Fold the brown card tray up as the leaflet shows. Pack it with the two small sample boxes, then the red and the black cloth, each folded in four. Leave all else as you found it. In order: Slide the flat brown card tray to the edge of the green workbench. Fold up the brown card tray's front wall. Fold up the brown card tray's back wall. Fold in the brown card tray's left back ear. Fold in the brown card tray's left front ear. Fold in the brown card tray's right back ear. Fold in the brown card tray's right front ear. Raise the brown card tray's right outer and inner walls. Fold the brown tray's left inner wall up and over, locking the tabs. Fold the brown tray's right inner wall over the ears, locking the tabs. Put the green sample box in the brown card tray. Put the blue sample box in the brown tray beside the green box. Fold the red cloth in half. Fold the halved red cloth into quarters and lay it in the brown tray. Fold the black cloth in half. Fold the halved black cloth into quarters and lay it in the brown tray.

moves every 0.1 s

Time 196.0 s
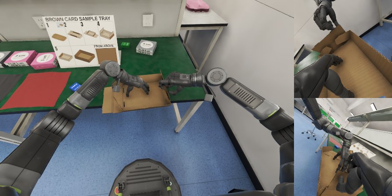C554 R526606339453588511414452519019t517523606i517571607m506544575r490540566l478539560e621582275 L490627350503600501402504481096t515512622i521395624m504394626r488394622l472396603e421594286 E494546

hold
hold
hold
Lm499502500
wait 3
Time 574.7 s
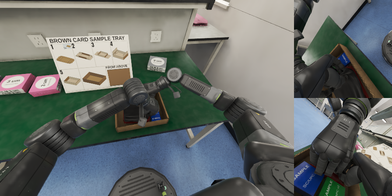C551 R502621342471596494407471479009t515536624i521559625m504559625r487560622l472561609e598584306 L506622324471595514406475477009t515465624i521441625m504440625r487441621l473439609e431590280 E483543

Rt499494501i500504500m500503500r500503500l500504500 Lt500505501i500496501m500497501r500496500l499496500
Rt500494500i500506500m500506500r500506500l500507500 Lt500506500i500494500m500494500r500494500l500493500
Rl500506500 Lt500505500l500494500
Li500497500
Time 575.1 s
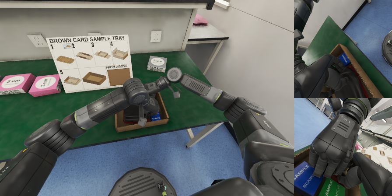C551 R502621342471596494407471479021t515529624i521565625m504565625r487565622l472568609e598584306 L506622324471595514406475477021t515471624i521436625m504435625r487435621l473432609e431590280 E483543

hold
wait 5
R499497499t500499500i500501500r500501500 L500497499i500499500r500499500
R500494499m500501500l500501500 L500495499t500501500m500499500l500499500
R500492499i500501500 L501492499
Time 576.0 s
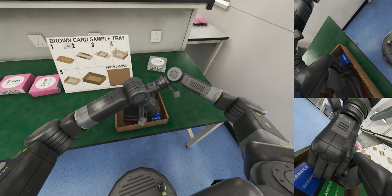C551 R502620342471596494407471479023t515528624i521566625m504566625r487567622l472569609e598584306 L506621324471595514406475477023t515472624i521434625m504434625r487433622l473431609e431590280 E483543

R501491499t500498500i500502500m500502500r500502500l500502500 L501491500t500502500i500498500m500498500r500498500l500498500
R503491500 L503491500
R505490500t500498500i500502500m500502500r500502500l500502500 L504490500t500502500i500498500m500498500r500498500l500498500
R505488500 L506488500
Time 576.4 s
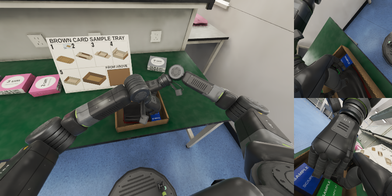C551 R503617342471596494407471479027t515526624i521568625m504568625r487569622l472571609e599583306 L508617324471595514406475477027t515474624i521432625m504432625r487431622l473429609e432588281 E483543

R505485500500500499500t500498500i500502500m500502500r500502500l500502500 L505485500500500499500t500502500i500498500m500498500r500498500l500498500
R503481501501500496500 L502481499500500496500
R501477501501500492500t500497500i500503500m500503500r500503500l500503500 L498477498501500493500t500503500i500497500m500497500r500497500l500497500
R499475501502500490500 L496475497502501491500
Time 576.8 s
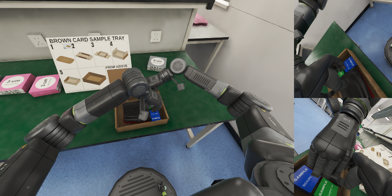C551 R504610343478597495405477478032t515523624i521571625m504571625r487571622l472573609e599579308 L509610324477596515405481477032t515477624i521429625m504429625r487429622l473427609e432586282 E483543

R499475501502501489500t500497500i500503500m500503500r500503500l500503500 L494475496502501490500t500503500i500497500m500498500r500498500l500497500
R503479501502503491500t500497500 L491479495501498492500t500503500m500498500r500498500
R508481501501506493500t500497500i500502500m500503500r500502500l500503500 L486482494500494494500i500498500m500498500r500497500l500498500
R514484501501508494500t500497500i500503500r500502500e510484499 L478485491499492495500t500503500i500497500m500497500r500497500l500497500
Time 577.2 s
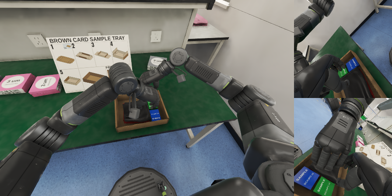C551 R507602344489599498402489483039t515520624i521574625m504574625r487574622l472576609e598573311 L505602322486598516404491473038t514480624i521427625m504426625r487426622l473424609e427587281 E483543

R518485502501508494500t500497500m500503500r500503500l500503500 L471486489499492495500
R520487503500508494500t500497500i500503500r500503500l500503500 L465487487500491495500t501503500i500497500m500497500r500497500l500497500
R522488503500508495500t501497500m500502500r500503500 L462488487500491496500t501503500
R523490503501508495500t501497500i500503500m500503500r500503500l500503500 L463490487499492496500t500504500i500497500m500497500r500497500l500497500
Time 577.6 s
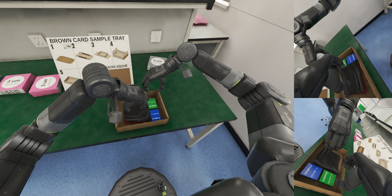C551 R516598346496600499400496494045t515517624i521577625m504577625r487578622l472580609e603568309 L492598318491599514408497462045t515483624i522423625m504423625r487422622l472421609e416589275 E483543

R524491502501508495500 L465491487499492496500
R523492501500509496500t500497500i500503500m500503500r500503500l500503500 L468493488499491497500t500503500i499497500m500497500r500497500l500497500
R522493499500509498500 L470494488498490498500
R522494497500510499500t500496500i500504500m500504500r500504500l500503500 L472494489498490498500t500504500i500496500m500496500r500496500l500496500
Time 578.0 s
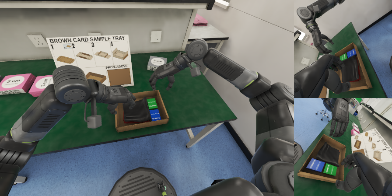C551 R525595346500600500400500506051t515514624i521580625m504580625r487581622l472583609e609564305 L480595313494599511413500451051t515486624i521420625m504420625r487419622l472417609e406590267 E483543

R523494496500510500500t500498500i500502500m500502500r500502500 L473495488498490498500t500502500i500498500m500498500r500498500l500498500
R523494494500510500500t500496500i500504500m500504500r500503500l501503500 L473494488498490498500t500504500i500496500m500496500r500496500l500497500
R524494492500510500500t500498500i500502500m500502500 L473494488498490498500t500502500i500498500m500498500r500498500
R525495490500510500500t500496500i500504500m501504500r500504500l500503500 L473495488497490499500t500504500i500496500m500496500r500496500l500497500
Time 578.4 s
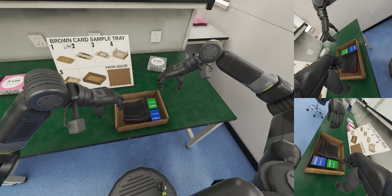C551 R535593344500600500402500520059t515510624i521584625m504584625r487584622l473587609e618561298 L469593309496600508420502439058t515490624i521416625m504416625r487416622l472413609e398590260 E483543

R526495489500510500500t500498500i500502500m501502500r500502500 L473496488497490499500t500502500i500498500m500498500r500498500
R526495487500510500500t500496500i500504500m500504500r500504500l500502500 L474496488498490499500t500504500i500496500m501496500r500496500l501499500
R526495486500510500500t500498500i500502500m500502500r500502500 L474496487498491498500t500502500i500498500m501498500r500498500l500498500
R527496484500510500500t500495500i500504500m500504500r500504500l500503499 L474496487498491498500t500504500i500496500m500496500r501496500l500497499
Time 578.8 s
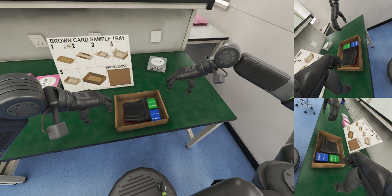C551 R545592340500600500406500534066t515507624i521588625m504588625r487588622l473588609e626556287 L459592304497600504429501429066t515493624i521413625m504413625r487412622l472410609e391590252 E483543

R527496483500509500500t500498500i500501500m500501500r500502500l500503499 L474496487498490498500t500502500i500498500m500498500r501498500
R529497482500509499500t500495500i500504500m500504500r500504500l500505498 L475497487498490499500t500505500i500496500m500496500r500496500l500496498
R529497481500510499500t500498500i500502500m500502500r500502500l500502499 L476498487497490499500t500502500i500498500m500498500r500498500l499496499
R530498479500510500500t500495500i500505500m500505500r500504500l500504498 L476499487497490498500t500505500i500496500m500496500r500496500l499493498
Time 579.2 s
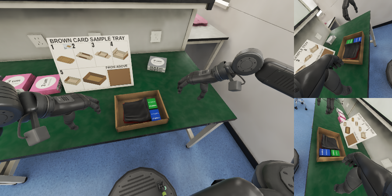C551 R557591333500600500411500546074t515502624i521591625m504591625r487592622l473591609e634548272 L450591299499600501439500420073t515497624i521409625m504409625r488408622l473409608e385588244 E483543

R528498480500510500500t500497500i500503500m500503500 L477499487498490498500m500497500
R518498486 L485499491
R507499494
L499500500499500500500
